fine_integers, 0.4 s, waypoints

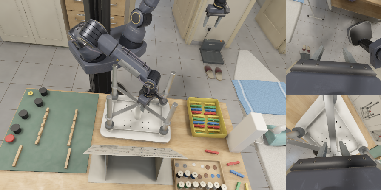R 551 -87 164, -1 1 -100, 31 -95 -1, 40. L 365 506 382, 0 0 -100, -46 -89 0, 65. Base. Camera 981 -544 1061, -44 43 -79, 57 81 13
55093,-8689,16387,-30912,-4945,160,4019,36514,50633,38214,30502,-7511,26,6519,0,0,0

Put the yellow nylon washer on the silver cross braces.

51101,-12804,21250,-31234,-2244,94,4381,36511,50645,38213,30515,-7515,22,6519,2,1,1
